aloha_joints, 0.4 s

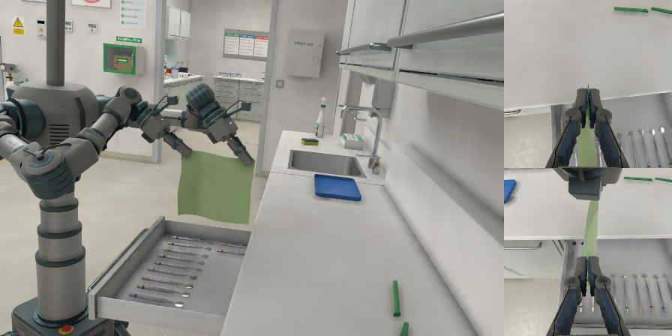R joints 82 10 -63 120 -143 99 63, 477 96 321, 72 37 -58, 46 -89 0, 2. L joints 93 29 -68 95 -133 100 70, 646 160 322, 66 20 -72, 29 -96 0, 2. Torso joints 310. Base. Camera 1228 -784 609, -49 83 -27, 84 53 9
[1.622, 0.504, -1.191, 1.659, -2.330, 1.753, 1.226, 0.02, 1.431, 0.166, -1.104, 2.097, -2.495, 1.722, 1.098, 0.02, 0.310, 0.000, 0.000, 0.000]

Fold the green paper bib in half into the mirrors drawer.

[1.621, 0.505, -1.191, 1.659, -2.330, 1.752, 1.226, 0.05, 1.431, 0.165, -1.105, 2.096, -2.495, 1.723, 1.098, 0.03, 0.310, 0.000, 0.000, 0.000]
